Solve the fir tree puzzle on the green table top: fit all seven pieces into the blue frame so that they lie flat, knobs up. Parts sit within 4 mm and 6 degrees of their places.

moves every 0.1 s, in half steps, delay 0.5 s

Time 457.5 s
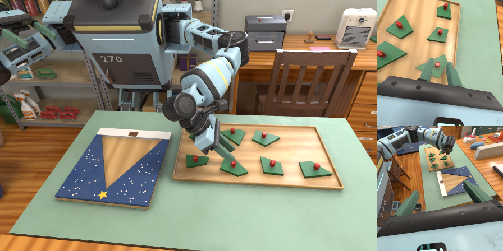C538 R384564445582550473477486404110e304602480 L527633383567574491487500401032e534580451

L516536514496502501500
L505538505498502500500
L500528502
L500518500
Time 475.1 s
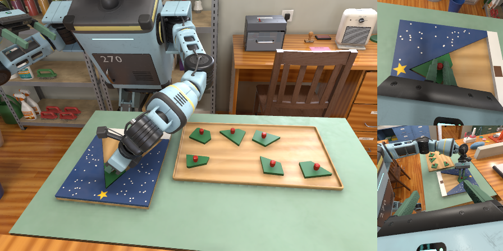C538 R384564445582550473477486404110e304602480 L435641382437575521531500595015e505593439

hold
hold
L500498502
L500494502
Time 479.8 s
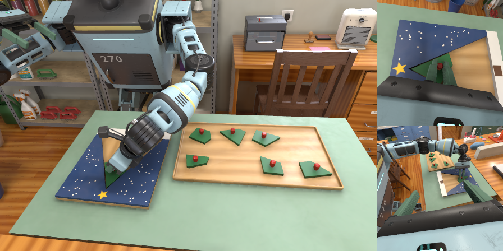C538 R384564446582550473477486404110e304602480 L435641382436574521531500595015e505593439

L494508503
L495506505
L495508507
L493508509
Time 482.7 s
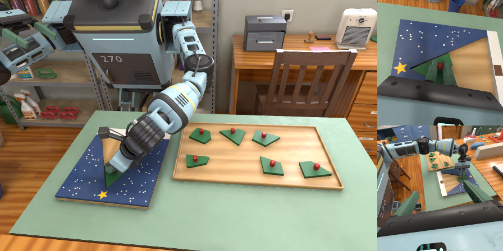C538 R384564446582550473477486404110e304602480 L435641382436574521531500595015e505594439

L494508503
L494508503
L493508505
L493508507
L491508509
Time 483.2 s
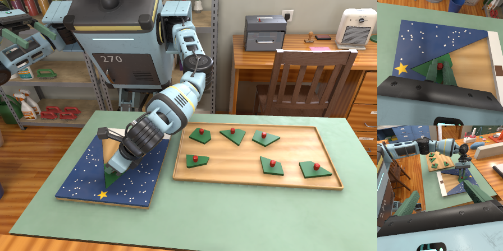C538 R384564445582550473477486404110e304602480 L435641382436574521531500595015e504593439

L491508507
L489508508
L489508508
L491508509
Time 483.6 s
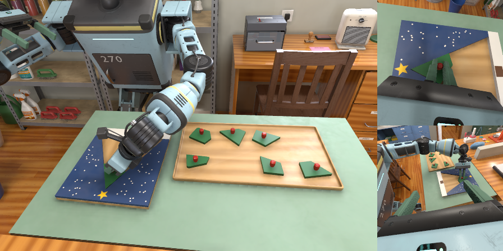C538 R384564445582550473477486404110e304602480 L435641382436574520531500595015e505593439

L493508507
L497506504
L498508502
L500508502
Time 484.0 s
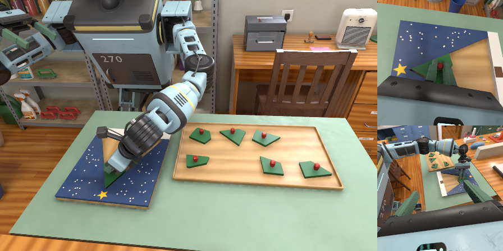C538 R384564445582550473477486404110e304602480 L434641382436575520531500595015e505593439

hold
L502508500
hold
L500508502
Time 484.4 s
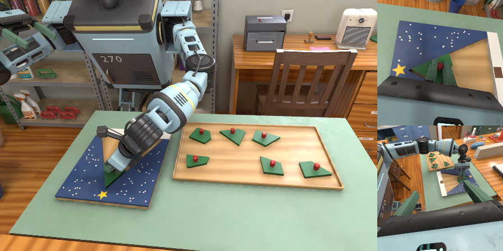C538 R384564446582550473477486404110e304602480 L434641383436574520531501595015e506594439

L503508504
L504508503
L505508505
L505508505
L505508505
L506508503
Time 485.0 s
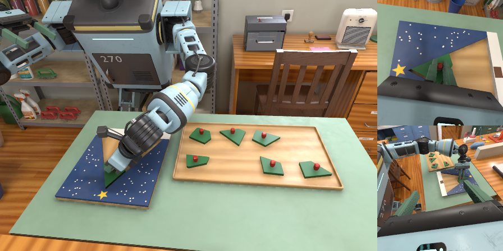C538 R384564445582550473477486404110e304602480 L434641383436574520531501595015e506594439

L506508501
L506508499
L508510497
L510508497
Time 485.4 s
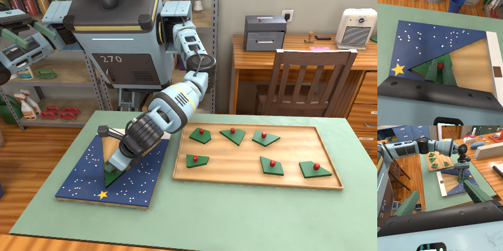C538 R384564445582550473477486404110e304602480 L435641384436574520531501595015e507594439

L508508497
L507508495
L505508495
L503508496
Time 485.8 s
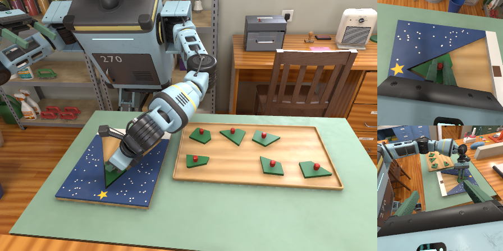C538 R384564446582550473477486404110e304602480 L435641384436574521531501595015e507594439

L501508494500498498500
L499508494
L499508494
L499508492
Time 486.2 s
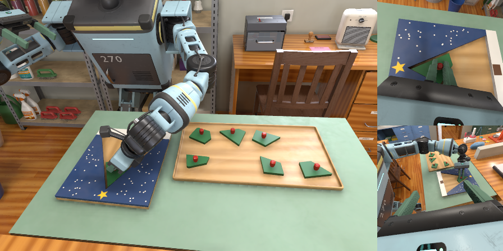C538 R384564446582550473477486404110e304602480 L436641383436574521531500595015e507594439

L499508492
L497508496
L498508498
hold
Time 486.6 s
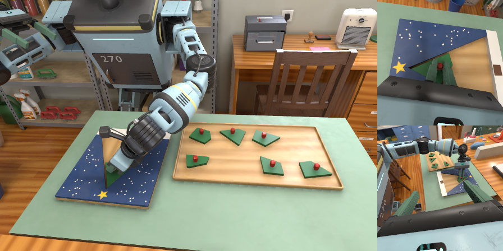C538 R384564446582550473477486404110e304602480 L436641383436574521531500595015e506594439

L496508503
L495508505
L497508504
L501508506500502498500
L501508506502504498500
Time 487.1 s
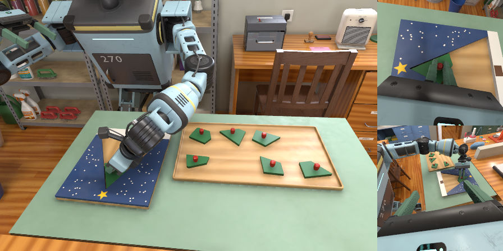C538 R384564445582550473477486404110e304602480 L435641382436574520531500595015e505594439

hold
L501508504500498498500
L502508502500494500500
hold
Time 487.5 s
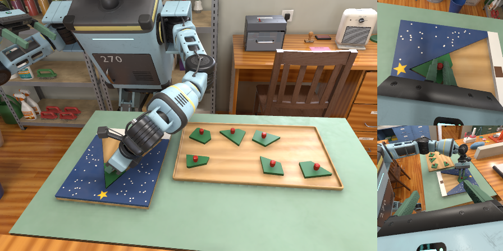C538 R384564445582550473477486404110e304602480 L435641382436574520530501595015e506594439

L502508502502502498500
L502508502502508498500
L504508501
L502508500500500498500
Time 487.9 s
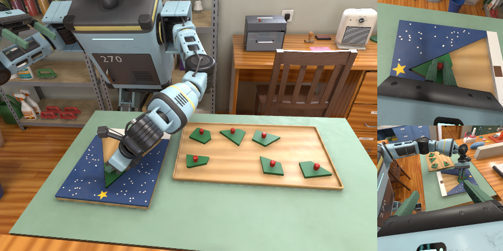C538 R384564445582550473477486404110e304602480 L435641383436574520530501595015e507594439

L502508498500494498500
hold
L502508498
L502508498500504498500
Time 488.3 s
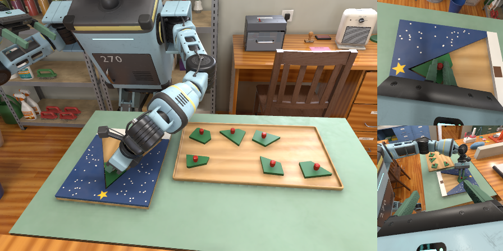C538 R384564445582550473477486404110e304602480 L435641383436574521532500595015e506594439

L500508498500506498500
L500508500500502498500
L498508500500496500500
L498508500500492500500
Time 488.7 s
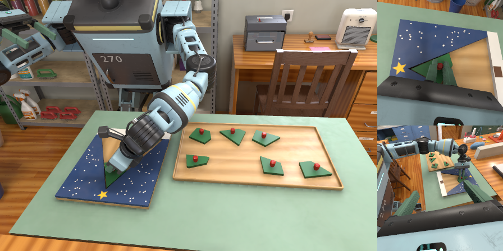C538 R384564446582550473477486404110e304602480 L435641383436574520530500595015e507594439

L498508502500496498500
L501508504502504498500
L501508504502508498500
L501508506
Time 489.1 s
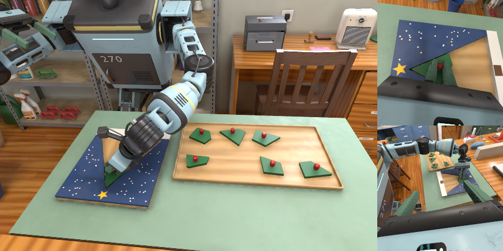C538 R384564445582550473477486404110e304602480 L435641383436574521532500595015e506594439

L501508504500498500500
L503508504500494500500
hold
L504508499502502498500
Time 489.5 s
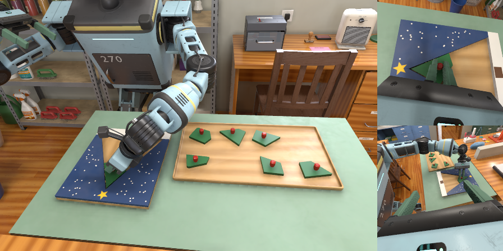C538 R384564445582550473477486404110e304602480 L435641383436574520531500595015e506594439

L504508499502506498500
L504508497
L501508496500500498500
L499508496500494498500
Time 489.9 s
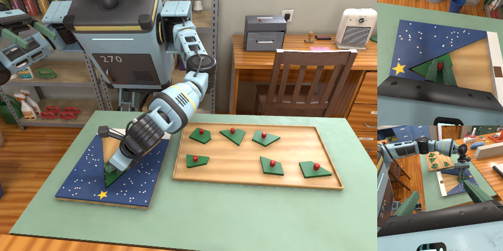C538 R384564445582550473477486404110e304602480 L435641383436574519529501596015e508594440

L499508494
L499508496500500498500
L498508498500506498500
L498508500
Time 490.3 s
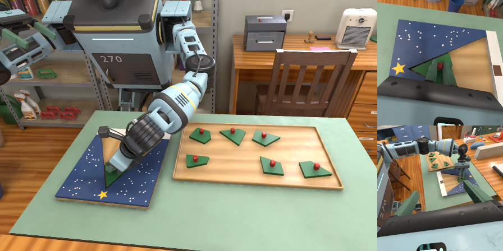C538 R384564446582550473477486404110e304602480 L435641383436574521532500595015e506594439

L496508503500500500500
L497506504500494500500
hold
L499508506
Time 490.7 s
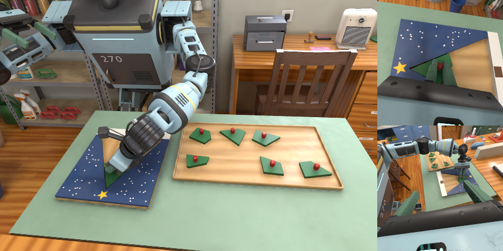C538 R384564446582550473477486404110e304602480 L435641382436574520530500595015e505594439

L501508506500506498500
L503508506502508498500
L503508504502502498500
L504508501500496500500
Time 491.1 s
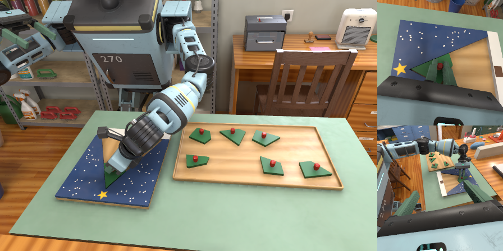C538 R384564445582550473477486404110e304602480 L435641382436574519529500596015e506594439

L504508501500494500500
L506508501
L506508499502504498500
L506508499502508498500
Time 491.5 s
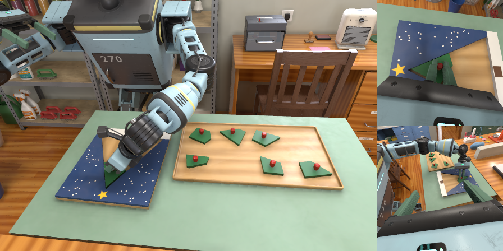C538 R384564445582550473477486404110e304602480 L435641383437574521532500595015e506594439

L506508497
L503508496500496498500
L501508496500492498500
L499508496
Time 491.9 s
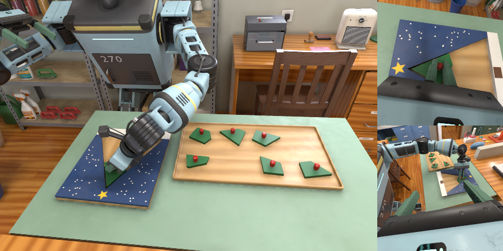C538 R384564445582550473477486404110e304602480 L435641383436574519530501596015e507594439

L499508496500502498500
L497508496500506498500
hold
L497508496500498500500
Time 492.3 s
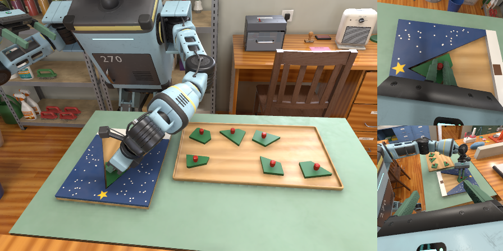C538 R384564445582550473477486404110e304602480 L436641383436574520530500595015e507594439

L496508499500494500500
L496508501500494498500
L498508502500500498500
L498508502500506498500
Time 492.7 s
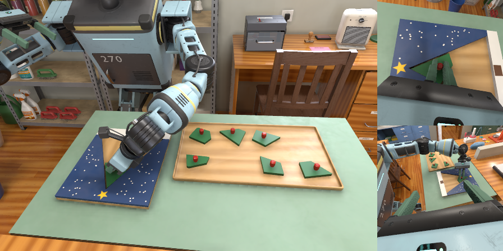C538 R384564446582550473477486404110e304602480 L435641382437574521532500595015e505594439

L497508504
L497508506
L499508506502496500500
L499508504502494500500
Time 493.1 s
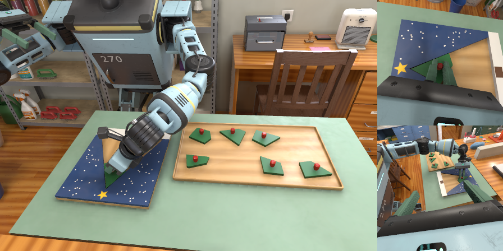C538 R384564445582550473477486404110e304602480 L435641382436574519529500596015e506594439

L499508506500498500500
L499508506500504498500
hold
hold
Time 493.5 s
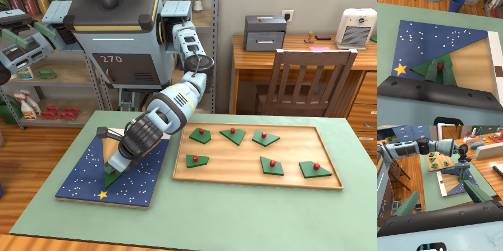C538 R384564445582550473477486404110e304602480 L435641382436575520531500595015e506594439

hold
L500506502
L500506500
L502504498
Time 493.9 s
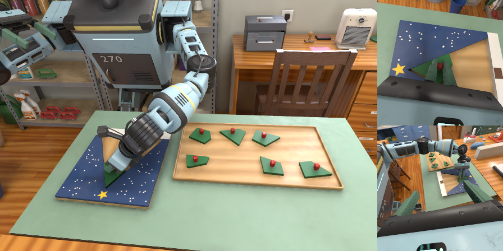C538 R384564445582550473477486404110e304602480 L434641383436574520530501595015e506594439

L501504494
L501504494
L501506494
hold
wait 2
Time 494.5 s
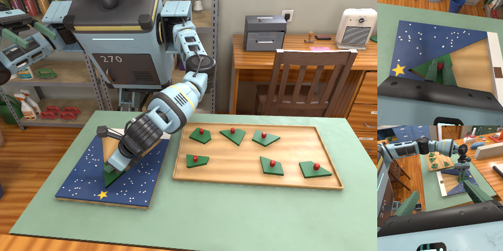C538 R384564445582550473477486404110e304602480 L434641383436574520531500595015e506594439

L502504498
L502502498
hold
hold
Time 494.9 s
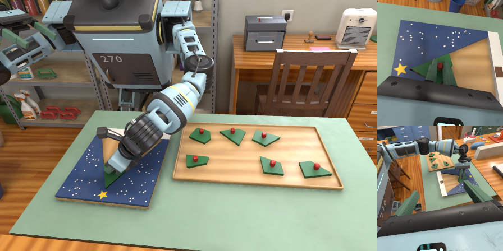C538 R384564445582550473477486404110e304602480 L435641382436575520531500595015e505594439

L500502498500500500500
hold
L500502500
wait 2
L500502498
hold
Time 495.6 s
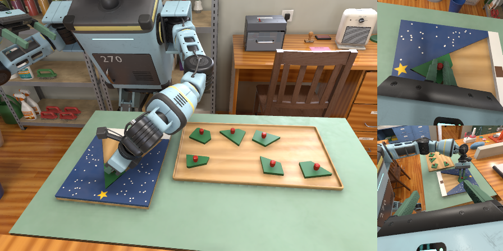C538 R384564445582550473477486404110e304602480 L435641382436574520531500595015e505594439

L499500496
hold
L500500498
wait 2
L500500498500500500517
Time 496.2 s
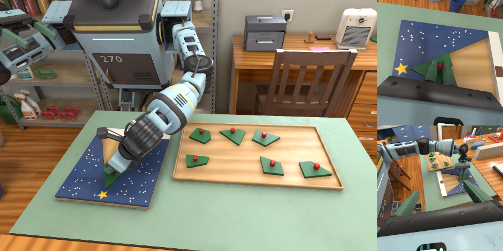C538 R384564445582550473477486404110e304602480 L435641382436574520531500595015e504594439

hold
hold
hold
L500492502
L500478500
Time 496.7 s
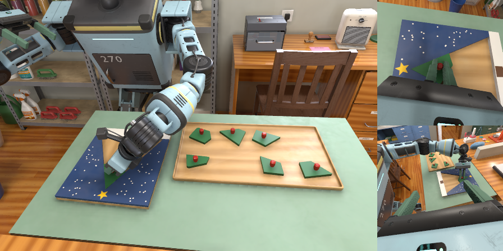C538 R384564445582550473477486404110e304602480 L435641381437575520530500595016e504594439

L502460500
L506442503500498500500
L528440512500494500500
L560452524500492500500
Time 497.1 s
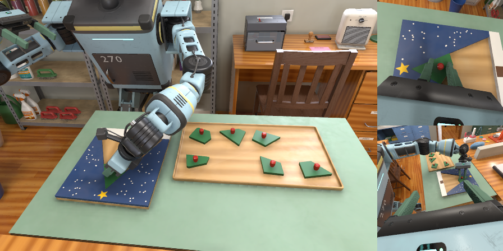C538 R384564445582550473477486404110e304602480 L435641381437575520530500595032e504594439

L583470535500492500500
L592484540500490500500
L594494542502490498500
L594500542502490498500e588492557
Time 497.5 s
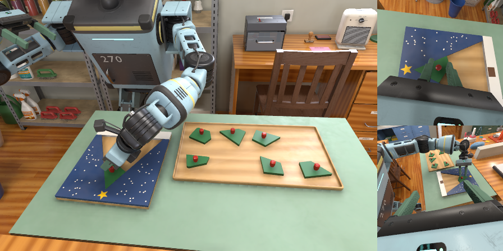C538 R384564445582550473477486404110e304602480 L436631382436575519529500596032e509589439

L594502540500490500500
L594500542500490500500
L594500542502490498500
L594498540500488498500
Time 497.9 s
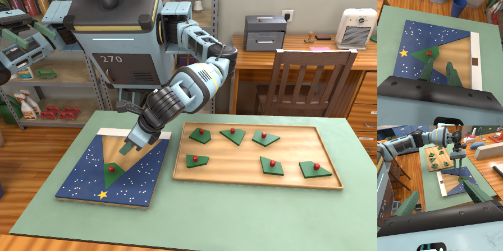C538 R384564445582550473477486404110e304603480 L454625389436575514522501598032e531587449

L594502542500488500500
L594502542502490500500
L594500542502490498500
L594500542500488498500
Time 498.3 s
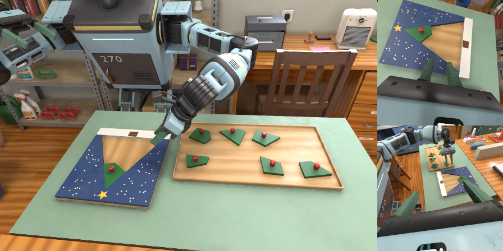C538 R384564445582550473477486404110e304602480 L475625399436576509514501599032e549586463

L594502540500490498500
L596506540500490498500
L592510540502490500500
L590516540502490500500
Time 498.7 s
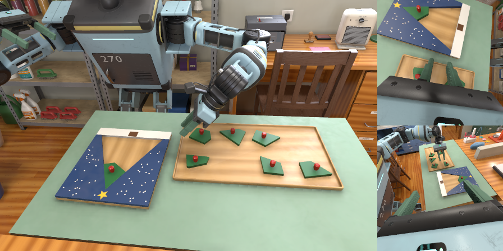C538 R384564445582550473477486404110e304602480 L496625408436577503505501600032e561585480

L579522534500492498500
L562530528500494498500
L539530517500496500500
L519526508
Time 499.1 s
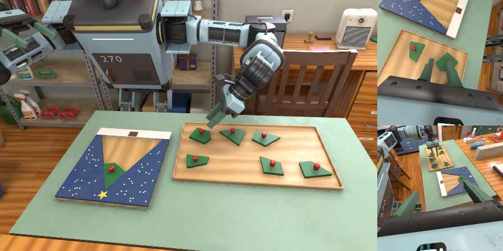C538 R384564445582550473477486404110e304602480 L519626418437577497496501600032e567584495

L508518503
L502508502
L500502500
hold
